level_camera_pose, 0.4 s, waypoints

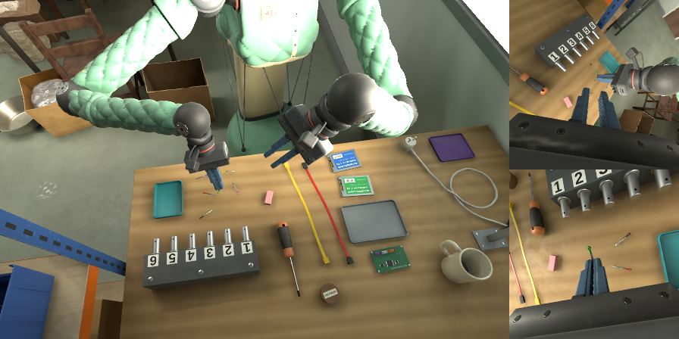R -125 717 347, 21 89 -41, -97 15 -16, 2. L 26 528 319, -65 75 -11, -53 -35 77, 17. Camera 815, -3 88 48, 100 3 0
R469679337521589459403515484002 L506632330435575489447465577017

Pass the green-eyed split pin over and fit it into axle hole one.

R472675342529583452414502450000 L490648328442580515453453574017
